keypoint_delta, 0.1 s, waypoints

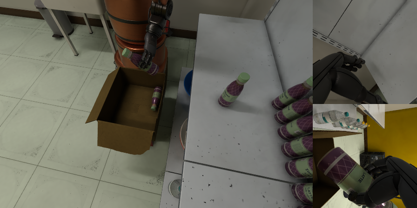R -57 467 477, -54 83 -12, 11 -7 -99, 44, tips 13 13 104, 18 69 105, 4 69 105, -10 67 102. L 288 301 893, 0 100 0, -98 0 20, 81, tips 13 10 103, 18 -89 104, 3 -89 105, -11 -90 102. Camera 1191, 0 87 49, 100 0 0

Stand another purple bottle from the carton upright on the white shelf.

R525485501486490473489490502t501528493i500483497m499491498r499496499 L500500500
